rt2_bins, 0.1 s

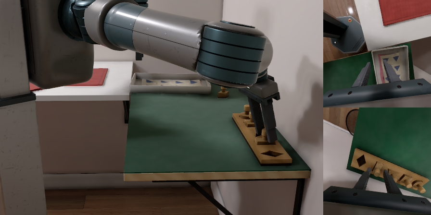R 418 -516 47, 28 -11 -95, 36 93 0, 48. L 472 136 147, 0 0 -100, 67 74 0, 48. Base. Camera -432 -1085 466, 60 72 -33, 77 -64 1

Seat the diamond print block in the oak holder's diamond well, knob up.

0 130 131 138 128 128 128 160 128 128 128 128 128 128 160 128 128 128
